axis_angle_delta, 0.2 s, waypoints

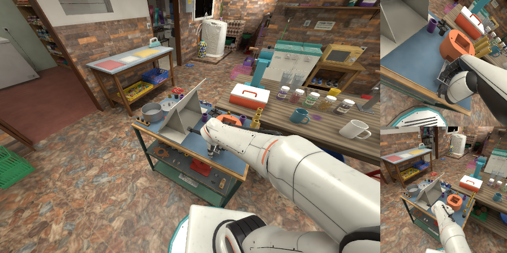R 440 90 53, -13 4 -99, 89 -43 -14, 19, tips 21 45 176, 34 86 177, 10 86 177, -14 61 80, -31 59 72. Base. Camera 21 167 666, 70 9 -70, 13 -99 0

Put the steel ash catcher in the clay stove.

position: 0.1 -0.2 0.1; rotation: -1.00 -0.10 0.00 0.5; gripper: 0.4; thumb: 0.2 2.4 -0.7; index: -0.1 -0.9 -0.3; middle: -0.1 -1.2 -0.5; ring: 0.0 0.0 0.0; little: 0.1 0.0 0.1
